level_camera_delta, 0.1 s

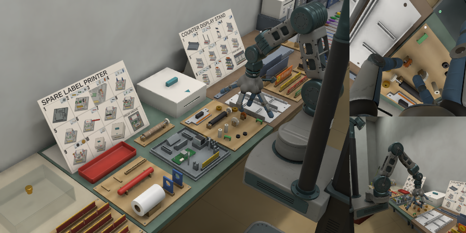R 323 1059 1589, -5 100 4, -65 0 -76, 37, tips 0 -28 157, 124 0 138, 0 29 157, -124 0 138. Base. Camera 1130, 1 58 82, 100 -2 0

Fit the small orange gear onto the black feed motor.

R499517500501499500491t500505500i500500499m500496500r500500501 B500500500
